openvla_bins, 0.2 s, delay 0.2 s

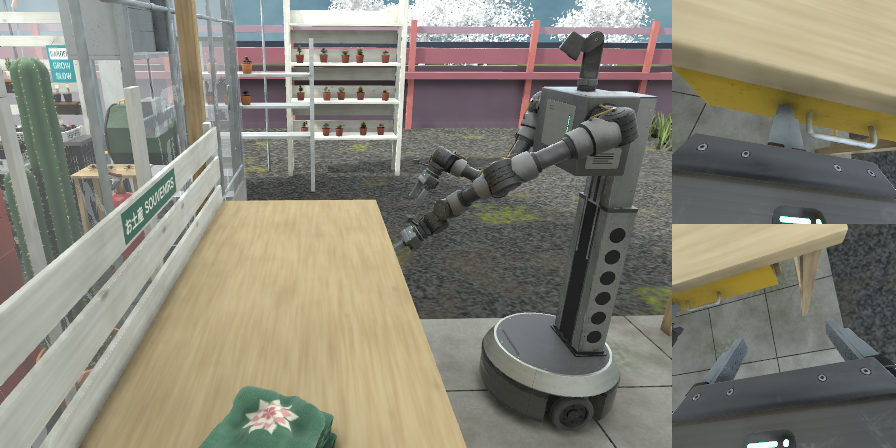R 343 -112 2086, -53 81 25, -4 -32 95, 110. L 207 108 1835, -81 56 18, -4 -35 93, 0. Base. Camera 1486, 0 -93 -36

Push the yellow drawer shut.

128 128 128 128 128 128 255 126 128 128 128 128 128 0 128 128 128
